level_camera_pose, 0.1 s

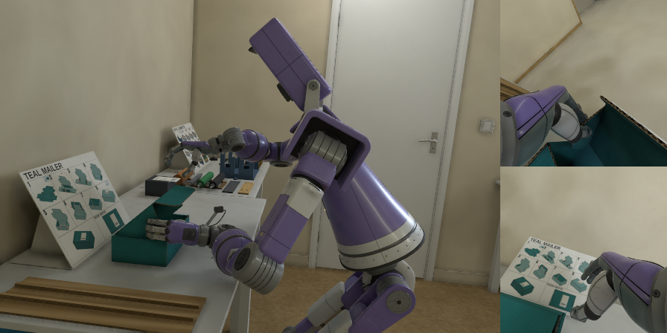R -236 292 1446, -52 82 -24, -85 -49 20, 56, tips 15 12 125, 21 82 125, 4 83 125, -13 82 122. L -260 407 1179, -93 3 38, 37 28 89, 0, tips 16 -36 125, 21 -52 126, 4 -50 125, -12 -50 121. Base. Camera 1314, 1 19 98, 100 -6 0
R441573612448582476415451520056t500500500i500500500m500500500r500500500 L435602545407503538537528589000t500500500i500500500m500500500r500500500 B500500500

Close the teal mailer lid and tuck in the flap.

R443572600453585477412454513055 L435602545408504538537528588000t498492498i499507497m500500499
